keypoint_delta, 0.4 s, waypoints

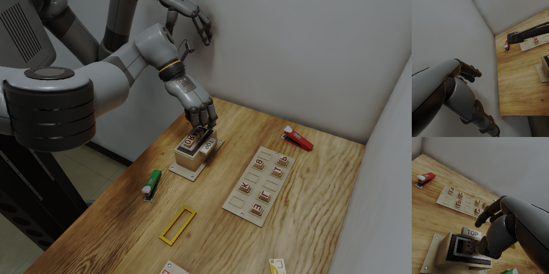R -41 482 532, 6 100 -3, 64 -7 -76, 15, tips 16 24 123, 25 68 125, 6 43 71, -13 40 63. L -79 374 777, 0 100 0, -99 0 12, 96, tips 17 13 122, 29 -106 123, 6 -107 125, -18 -107 121. Base. Camera 605, -5 71 71, 100 6 0

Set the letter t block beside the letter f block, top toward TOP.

R627540434498501500499501501t500500500i500501500m500500504r500500504 L500500500
